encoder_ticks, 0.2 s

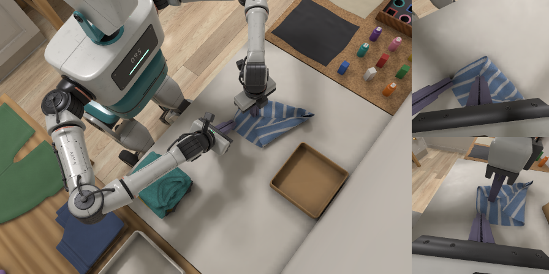R joints 95 39 -104 108 -73 35 -23, 450 30 18, 9 70 -70, 99 -14 -1, 2. L joints 96 26 -94 89 -86 90 -140, 496 111 14, 2 3 -100, 39 92 3, 2. Torso joints 219. Base. Camera 692 -330 1065, -26 25 -93, 85 52 -10
3129,2486,862,3279,1221,2446,1787,2,3144,2345,982,3057,1071,3077,451,2,219,0,0,2048

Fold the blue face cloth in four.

3129,2485,860,3277,1220,2449,1788,2,3148,2351,985,3063,1073,3078,466,3,219,0,0,2048
